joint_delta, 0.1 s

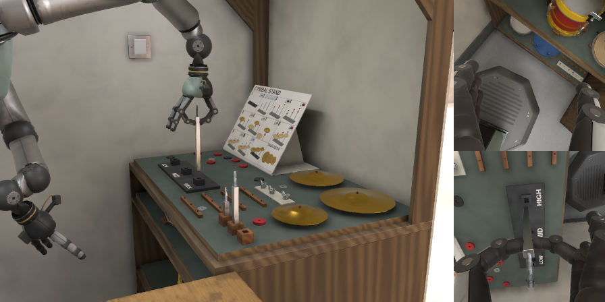R joints 107 13 -121 71 -71 27 -23, 620 -121 1013, -6 1 -100, -98 17 6, 6, tips 0 -14 128, 23 80 144, 0 10 130, -23 80 144. L joints 17 -4 -97 82 -67 -106 -85, 208 -80 700, 53 15 -83, 37 -93 6, 126, tips 0 76 145, 23 -74 147, 0 -74 147, -23 -74 147. Torso joints 794. Base. Camera -20 -1272 1254, 53 81 -24, 84 -55 -1

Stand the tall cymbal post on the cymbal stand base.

R500523500526505488497494t500513492i500498501m500479484r500498501 B500500500
